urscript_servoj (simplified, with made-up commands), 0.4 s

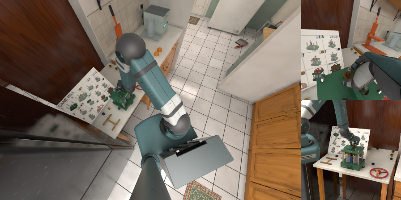R joints -24 43 126 -36 44, 526 250 195, 10 50 -86, 99 -16 2, 15, tips 15 25 124, 16 66 125, 7 45 63. Torso joints 858. Base. Camera -2 151 929, 41 -15 -90, -35 -94 0
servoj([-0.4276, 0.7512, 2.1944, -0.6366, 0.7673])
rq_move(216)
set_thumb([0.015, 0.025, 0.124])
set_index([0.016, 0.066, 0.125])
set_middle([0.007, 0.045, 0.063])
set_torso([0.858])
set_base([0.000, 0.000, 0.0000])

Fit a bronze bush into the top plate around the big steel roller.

servoj([-0.4279, 0.7746, 2.1861, -0.6524, 0.7677])
rq_move(254)
set_thumb([0.016, 0.041, 0.120])
set_index([0.018, 0.050, 0.120])
